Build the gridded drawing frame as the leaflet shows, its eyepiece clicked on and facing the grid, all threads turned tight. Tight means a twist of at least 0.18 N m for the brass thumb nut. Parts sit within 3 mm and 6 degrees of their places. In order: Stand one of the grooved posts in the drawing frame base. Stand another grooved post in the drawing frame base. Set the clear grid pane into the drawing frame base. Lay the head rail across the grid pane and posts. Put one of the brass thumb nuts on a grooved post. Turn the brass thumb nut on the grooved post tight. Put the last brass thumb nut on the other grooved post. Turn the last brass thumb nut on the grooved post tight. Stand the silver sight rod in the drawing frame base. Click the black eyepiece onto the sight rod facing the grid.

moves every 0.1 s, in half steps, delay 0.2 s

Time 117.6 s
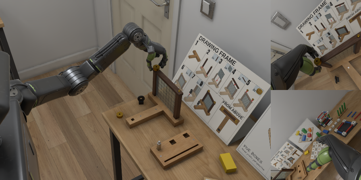C543 R541676336516537591592527472096t515488623i521606624m504606625r487607622l472604602e469685243 L520715522499600500418500443036t515479624i524428626m506428625r490460564l478461559e439695476

L500496500500464500500
L498498500500490500500
L496498499
hold
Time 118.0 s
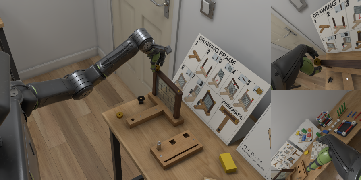C543 R542676335516537591592527472096t515488623i521606624m504606625r487607622l472604602e469685243 L521715522500600500449500414036t515479624i524428626m506428625r490460566l478461559e444696472

Lt500497500i500502500m500501500
L496500497t501491499i500505499m500504499r500499498l501500499
Lt500495500i500506500m501505500r500499500l501500500
L496498499t500497500i500505500r500500501
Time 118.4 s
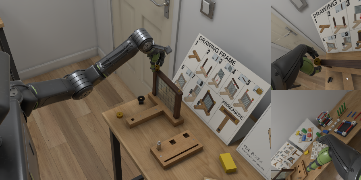C543 R542676336516537591592527472096t515488623i521606624m504606625r487607622l472604602e469685243 L521715521500600500450500414034t515478624i524429626m506428625r490460566l478461559e444696472

Lt500498500i500504500m500504500
Lt500499500i500501500m500501500
Lt501490498i499505499m500504499r500500498l500500499
Lt502480494i498509497m500508497r500500497l500500497
Lt502474491i498512496m499511495r500500497
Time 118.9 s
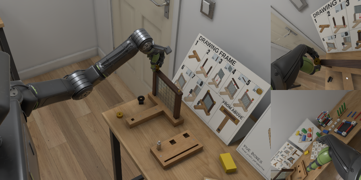C543 R542676336516537591592527472096t515488623i521606624m504606625r487607622l472604602e469685243 L520715521500600500450500414025t515474624i524434626m506433625r490460566l479461559e444696472

Lt502476492i498512496r500500497l501500497
L498498500500506500500t502475492i498514496m499513496r500500497
L498498500500516500500m500512496r500500497l501499498
L496498499500522500500r500500497l500500498
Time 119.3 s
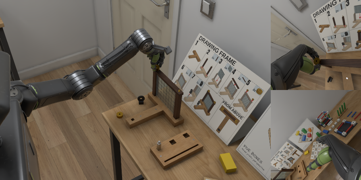C543 R542676336516537591592527472096t515488623i521606624m504606625r487607622l472604602e469685243 L521715521500600500449500414021t515471624i523435625m506434624r490460563l479461556e444696472

L496498499500524500500t502476491l500500498
L498498500500524500500r500499497l500500498
L498498500498524500500
L498498500498524500500
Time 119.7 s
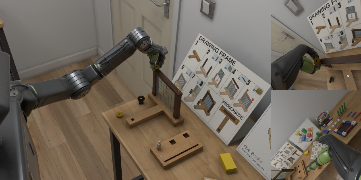C543 R542676336516537591592527472096t515488623i521606624m504606625r487607622l472604602e469685243 L520715521499600500436500423021t517471624i523435626m506435625r490460559l479461553e442697473

L498498500500524500500t499476491r499499499l500499499
L498498500500524500500
L498498498500526500500
L498498498500520498500t498477491r500499499l500499499
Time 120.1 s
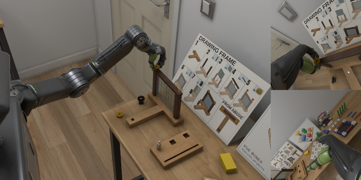C543 R542676336516537591592527472096t515488623i521606624m504606625r487607622l472604602e469685243 L520715521499600500425499434021t518471624i523435626m506435625r490459557l479460552e441696474

hold
hold
L498498498500510500500t497476491r500499499
L498498498500520500500
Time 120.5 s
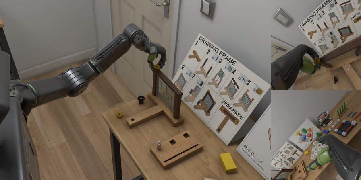C543 R542676336516537591592527472096t515488623i521606624m504606625r487607622l472604602e469685243 L520715521500600500417500444021t517471624i523435626m506435625r490458556l478459551e439696475

L498498498500522500500
L498498498500522500500
L498498498500522500500
L498498498500522500500t496476491
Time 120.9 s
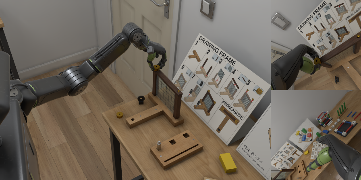C543 R542676336516537591592527472096t515488623i521606624m504606625r487607622l472604602e469685243 L520715521500600500411500455021t517471624i523435626m506435625r490457556l478458551e439695476

L498498498500522500500
L498498498500520500500
L498498498500514500500
Lt495476491
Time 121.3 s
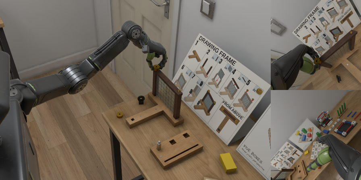C543 R542676336516537591592527472096t515488623i521606624m504606625r487607622l472604602e469685243 L520715522500600500405500467021t517471624i523435626m506435625r490457556l478458551e439693477

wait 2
Lt496488497i500507498m500506498
Lt501500500i500501500m500501500
Lt500502500i500498500m500498500
Lt500503500i499495500m500495500
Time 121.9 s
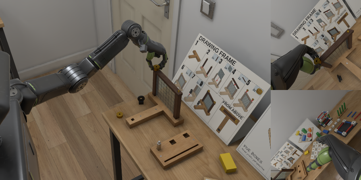C543 R542676336516537591592527472096t515488623i521606624m504606625r487607622l472604602e469685243 L520715522500600500404500473022t517472624i523435626m505435625r490457556l478458551e439692477

Lt498506500i500492500m500492500r500501502l500501501
Lt498506500i500494500m501493500r500502506l501502505
Lt498504500m501497500r500501504l500501504
Ll500501503
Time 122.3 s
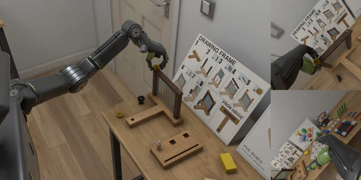C543 R542676335516537591592527472096t515488623i521606624m504606625r487607622l472604602e469685243 L521715521500600500404500473031t518475624i523430626m505430625r490458556l478459551e439692477

L496484499t499505500i501496500m500497500r500501505l500501504
L492462497500498500500m500496500l501501504
L474452484500494500500r500501505
L444460461500490500500r500500502l501500502
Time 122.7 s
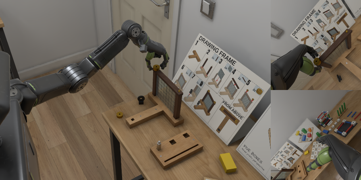C543 R542676336516537591592527472096t515488623i521606624m504606625r487607622l472604602e469685243 L520714521500600500404500473040t516480624i523426626m506426625r490459561l478461556e439692477

L419484447500486500500e427552511
L410508441498482500500
L414534444498480500500
L425560448498480502500
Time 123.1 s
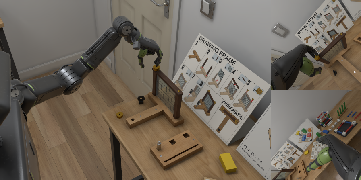C543 R542676335516537591592527473096t515488623i521606624m504606625r487607622l472604602e469685243 L510707514500600501406500467046t515484624i524423626m506422625r490460566l479461560e430698479

L436578455498480502500
L444588461498480502500
L449594465498482502500
L451594466500482500500
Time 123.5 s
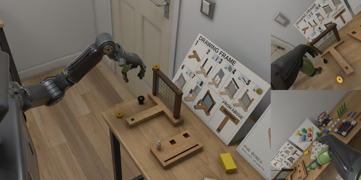C543 R542676336516537591592527472096t515488623i521606624m504606625r487607622l472604602e469685243 L493720502500600500413500452046t515484624i524423626m506422625r490460566l479461560e409715474

L454592468500484500500
L460590471500486500500
L469578479500488500500
L482560489
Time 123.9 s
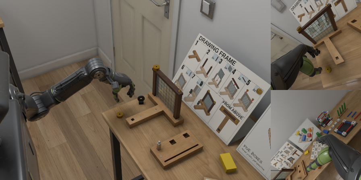C543 R541676335516537591592527472096t515488623i521606624m504606625r487607622l472604602e469685243 L484738496500600500419500442046t515484624i524423626m506422625r490460566l479461560e397723466

L492536497500498502500
hold
L498502500
hold
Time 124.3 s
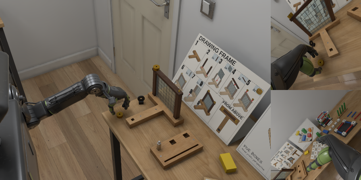C543 R541676335516537591592527472096t515488623i521606624m504606625r487607622l472604602e469685243 L479752493500600500422499437046t515484624i524423626m506422625r490460566l479461560e391728459

hold
L502514502t500497500i500502500m500501500
L503530505500498498500t500493499i499504499m500503499r500500498l500499498
L502534502t500495500i500506500m500505500r499500500l500499500
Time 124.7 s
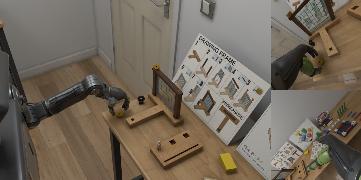C543 R541676335516537591592527472096t515488623i521606624m504606625r487607622l472604602e469685243 L479753493499600500422499437046t515483624i524423626m506423625r490460566l479461560e391728459

L498528502t500497500i500505500r500500501
L498516500t500498500i500504500m500504500r500500501l500500501
Lt500497500i500505500m500505500
Li500505500m500505500
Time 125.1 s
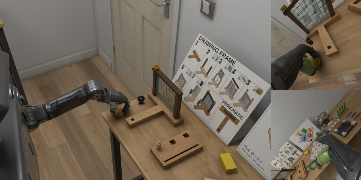C543 R541676335516537591592527472096t515488623i521606624m504606625r487607622l472604602e469685243 L480760493500600500423500437034t515478624i524429625m506428625r490460566l479460560e390729456

Lt500497500i500505500m500504500
Lt500497500i500505500m500505500
Li500505500m500504500
Lt500502500i500506500m500502500
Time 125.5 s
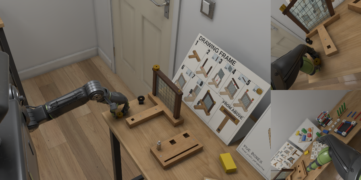C543 R541676335516537591592527472096t515488623i521606624m504606625r487607622l472604602e469685243 L480760493500600500423500437026t515475624i524434625m506433625r490460566l479461560e390729456

Lt500497499i499502499
Lt501490498i499503498m500503498r500500497l500500498
Lt501487497m500504498l501500497
Lt501491499m500503499r500500497
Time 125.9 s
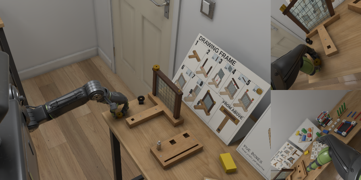C543 R541676335516537591592527472096t515488623i521606624m504606625r487607622l472604602e469685243 L480760493500600500423500437024t515475624i524437625m506435625r490460565l478461559e390729456

Lt500492499i499504499r500500497l501499498
L498486500i499505499m500504499r500500497l501500498
L498472500r500500497l500500498
L500462502
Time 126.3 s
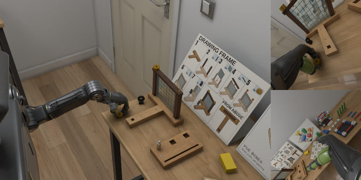C543 R541676335516537591592527472096t515488623i521606624m504606625r487607622l472604602e469685243 L480760493500600500423500437023t515474624i524436625m506435625r490460562l479460556e390729456

L500462500t501491498r500499497l500500498
L498476500t501490497m500505498l500499498
Lt501488497i499506498r500499498l500499498
Lr500499498l500499498
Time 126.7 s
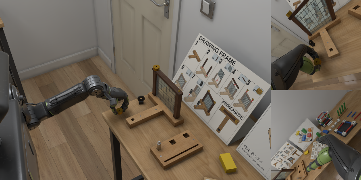C543 R542676335516537591592527472096t515488623i521606624m504606625r487607622l472604602e469685243 L480753493500600500423500437023t515474624i523437625m506435625r490460559l479460554e391728459

hold
L500494500r499499499l500499499
L511478498500498500500
L525460496500496500500
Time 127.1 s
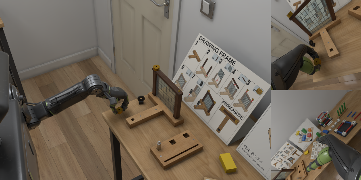C543 R542676335516537591592527472096t515488623i521606624m504606625r487607622l472604602e469685243 L480752493500600500423500437023t515473624i523437625m506435625r490459557l478459551e391728459

L539440494500492500500r500499499
L548426493500488500500
L554416492500488500500
L556414493500488500500
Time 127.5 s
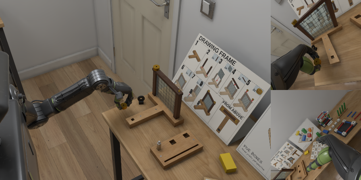C543 R541676335516537591592527472096t515488623i521606624m504606625r487607622l472604602e469685243 L488740492500600500426500432023t515473624i523437625m506435625r490458556l478458551e403726462

L558414491500488500500
L558416489500488500500
L562418490500488500500
L569424489500488500500
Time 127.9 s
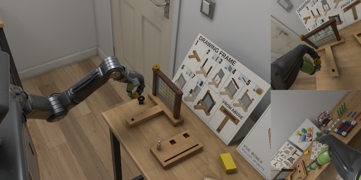C543 R542676335516537591592527472096t515488623i521606624m504606625r487607622l472604602e469685243 L499725491500600500432500427023t515473624i523437625m506435625r490457556l478458551e418721465

L579436488500486500500
L587448488500486500500
L593466487500486500500
L595480487500488498500
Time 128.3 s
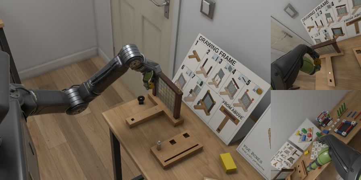C543 R542676335516537591592527472096t515488623i521606624m504606625r487607622l472604602e469685243 L516710488499600500440499420023t515473624i523437625m506435625r490457556l478458551e439710465

L593492487500490498500
L583502489500490498500
L556516493500492498500
L527524496
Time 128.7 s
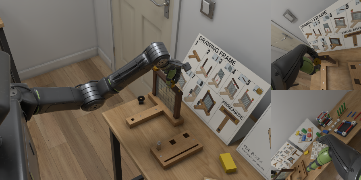C543 R542676335516537591592527472096t515488623i521606624m504606625r487607622l472604602e469685243 L536707485499600499447499415023t515473624i523437625m506435625r490457556l478458551e457698458

L508518501
hold
hold
hold
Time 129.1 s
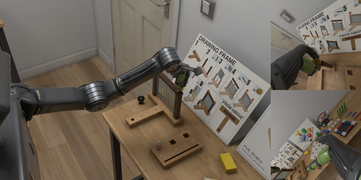C543 R542676335516537591592527472096t515488623i521606624m504606625r487607622l472604602e469685243 L542711485499600500449499414023t515473624i523437625m506435625r490457556l478458551e461694454

L498500500
L498504500502498500500
L496508501
L496508501
L498508502
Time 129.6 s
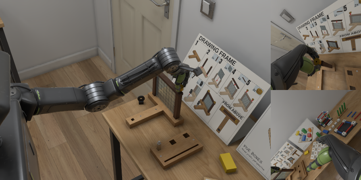C543 R542676335516537591592527472096t515488623i521606624m504606625r487607622l472604602e469685243 L543711484499600500450500414023t515473624i523437625m506435625r490457556l478458551e461695454

L498508502
L498508502
hold
hold
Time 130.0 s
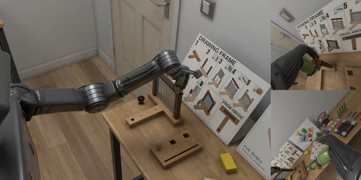C543 R542676335516537591592527472096t515488623i521606624m504606625r487607622l472604602e469685243 L542714485499600500450500413023t515473624i523437625m506435625r490457556l478458551e461696453

L496500499498502500500t501486497m500506498
L494500501498510498500t502483495i499508498m500508497
L494500501500544500500
L496500501500578500500t501483495
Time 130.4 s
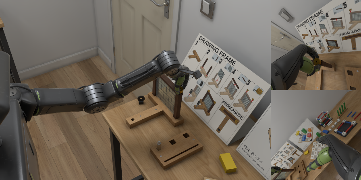C543 R542676335516537591592527472096t515488623i521606624m504606625r487607622l472604602e469685243 L542714485499600500449500414022t515473624i523437625m506435625r490457556l478458551e461696453

L496500501500594500500
L496500501500596500500
L498500502500598500500
L498500502498592500500t500488497i499507498m500506498
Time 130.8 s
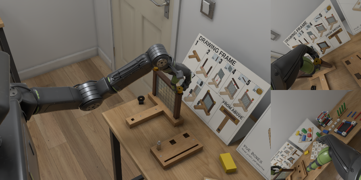C543 R542676335516537591592527472096t515488623i521606624m504606625r487607622l472604602e469685243 L542714484499600500411499455022t516473624i524436625m506435625r490457556l478458551e455699459

L498500502498562498500t500496499i500502499m500502499
L498500500t500501500i500499500m500499500
L498500500500466500500t500503500i500496500m500497500
L496500501500418502500t500504500i500495500m500495500
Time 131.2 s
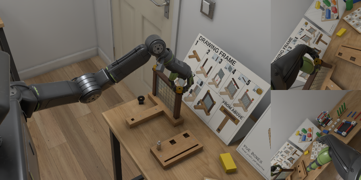C543 R542676335516537591592527472096t515488623i521606624m504606625r487607622l472604602e469685243 L542714485500600500400500507023t516474624i524436625m506435625r490457556l478458551e454694464

L498498500500396500500
L498496500500392498500t500501500i500496500r500500501l500500501
L498498500500390500500t499500500m500499500r500500503l501502503
L498496500500392500500t499495500i500505500m500504500r500502510l501503508
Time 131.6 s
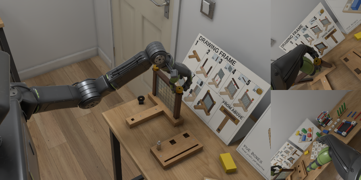C543 R542676335516537591592527472096t515488623i521606624m504606625r487607622l472604602e469685243 L542714485500600500418499443032t516477624i524430625m506430625r490457556l478458551e455699459

L500496500500392500500t499496500i500505500r500502509
L498496500502398500500t500496500i500505500m500504500
L496494499502430502500t500501500i499500500m500499500
Lt501494499i499503499m500503499r500500499
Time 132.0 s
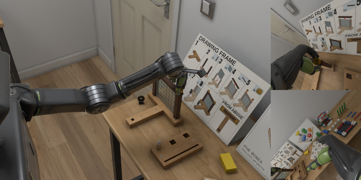C543 R542676335516537591592527472096t515488623i521606624m504606625r487607622l472604602e469685243 L542715485500600499483499402026t515474624i524434625m506433625r490460565l479461559e466691449

L496498501500532500500t501487497i499506498m500506498r500500497l501500498
L495500503500582500500t501483495i499508498m500509497
L495498503500604500500r500500497l501500497e443552554
L498498502500610500500t500484496i499509498m499509497r500500497
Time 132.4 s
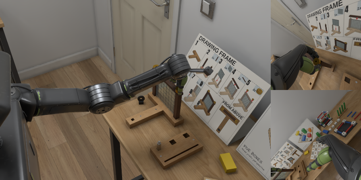C543 R542676335516537591592527472096t515488623i521606624m504606625r487607622l472604602e469685243 L542714484500600500476500403023t516472624i523435625m506433625r490460564l479461558e466691448

L498498502500610500500l501500497
L498498502500610500500r500500497
L498498502500610498500t499484495i499508498m500508497l500500498
L498498502498602498500t499488497i499505499m500506498
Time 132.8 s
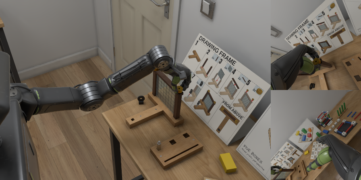C543 R542676335516537591592527472096t515488623i521606624m504606625r487607622l472604602e469685243 L542714484499600500414499449021t517471624i524436625m506434625r490460561l479461555e455699459

L498498502498570498500t500496499i500502499m500502499r500500501l500500501
Lt500501500i500499500m500499500
L498498502500468500500t500503500i500497500m500497500
L498500502500416500500t500504500i500495500m500496500
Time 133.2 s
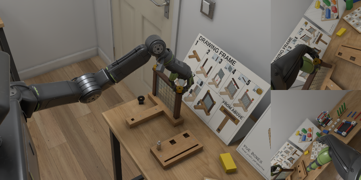C543 R542676335516537591592527472096t515488623i521606624m504606625r487607622l472604602e469685243 L542714485500600500400499507022t517472624i524436625m505433625r490460560l479461554e454694464

L498498500500394498500
L498496498498392498500t500502500m500499500
L498498500498392500500t499501500i500498500r500500502l500500502
L498498500500392500500t498496500i500504500m501504500r500500506l500500505
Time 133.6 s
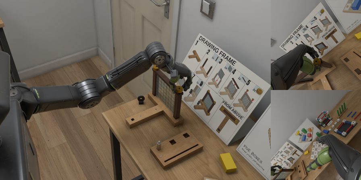C543 R542676335516537591592527472096t515488623i521606624m504606625r487607622l472604602e469685243 L542714485500600500413500451031t517476624i524431625m505429625r490460560l479461555e453698462

L498496500502390500500
L498496498502396502500m501504500
L498496498502430502500t500498500i499500500m500501500
L496496499502474500500t502490498i499503499m500504499r500500498l500500498
